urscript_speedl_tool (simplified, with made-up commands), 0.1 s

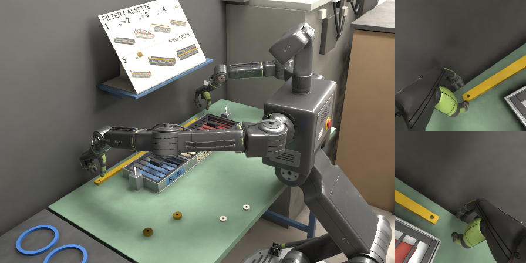R -10 853 1829, 0 100 0, -79 0 62, 35, tips 15 22 124, 24 72 125, 6 72 125, -10 40 66, -21 39 60. L -432 863 1286, 0 100 -1, 79 -1 -61, 35, tips 15 -22 124, 24 -72 125, 6 -72 125, -10 -40 66, -21 -39 60. Base. Camera 915, -2 48 88, 100 5 0

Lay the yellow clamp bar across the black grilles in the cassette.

right: speedl(in_tool([0.000, 0.000, 0.000, 0.00, 0.00, 0.00]), a=5)
right: rq_move(161)
right: set_thumb([0.000, 0.000, 0.000])
right: set_index([0.000, 0.000, 0.000])
right: set_middle([0.000, 0.000, 0.000])
right: set_ring([0.000, 0.000, 0.000])
right: set_little([0.000, 0.000, 0.000])
left: speedl(in_tool([-0.004, -0.004, 0.061, 0.00, 0.00, 0.00]), a=5)
left: rq_move(162)
left: set_thumb([0.000, 0.000, 0.000])
left: set_index([0.000, 0.000, 0.000])
left: set_middle([0.000, 0.000, 0.000])
left: set_ring([0.000, 0.000, 0.000])
left: set_little([0.000, 0.000, 0.000])
set_base([0.000, 0.000, 0.00])
